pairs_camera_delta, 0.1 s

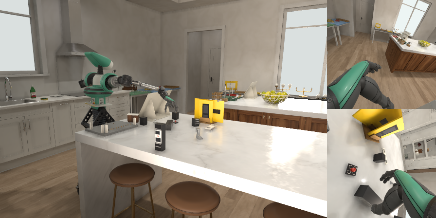R 63 21 2003, -12 93 -35, 98 5 -20, 72, tips 15 3 124, 24 91 125, 7 90 125, -10 40 66, -22 39 59. L -512 -321 2925, 69 70 -18, -41 17 -90, 96, tips 15 12 123, 21 -106 124, 4 -106 125, -13 -107 122, -28 -104 102. Base. Camera 519, 0 -98 -19

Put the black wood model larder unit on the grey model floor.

R: position x=-2 y=+35 z=-17 rotation rx=-4.5 ry=-2.3 rz=+0.2 grip=-1 thumb thumb_x=+0 thumb_y=+0 thumb_z=+0 index index_x=+0 index_y=-1 index_z=+0 middle middle_x=+0 middle_y=+0 middle_z=+0 ring ring_x=+0 ring_y=+0 ring_z=+0 little little_x=+0 little_y=+0 little_z=+0 | L: position x=+0 y=+0 z=+0 | base forward=+0 left=+0 turn_left=+0.0
